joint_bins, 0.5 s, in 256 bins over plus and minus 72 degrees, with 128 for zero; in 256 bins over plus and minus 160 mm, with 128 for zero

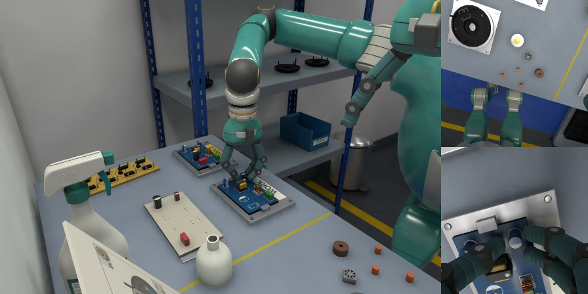R joints -38 94 55 128 -88 76 60, 319 -430 38, -1 0 -100, -89 47 1, 16, tips 0 -17 146, 12 16 146, -12 16 147. L joints 145 32 -75 82 -64 98 -5, 431 -85 282, 0 0 -100, 0 -100 0, 126, tips 0 75 145, 12 -74 147, -12 -74 147. Torso joints 355. Camera 828 -15 435, -65 -62 -44, -68 73 -3

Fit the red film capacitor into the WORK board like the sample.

133 132 135 123 136 137 126 34 128 127 128 128 129 128 128 129 128 128 128 128 128 128 128 128 255 128 128 128 128 128 128 128 128 128 128
